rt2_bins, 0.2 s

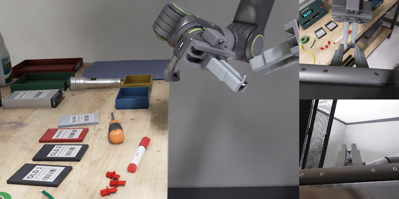R 548 -50 167, 15 89 -43, -95 2 -31, 10. L 539 -5 205, 14 -86 -48, -95 2 -31, 24. Camera 1096 345 356, -63 -72 -30, -74 67 -5

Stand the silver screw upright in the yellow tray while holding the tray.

0 128 130 127 128 128 128 238 128 128 128 128 128 128 200
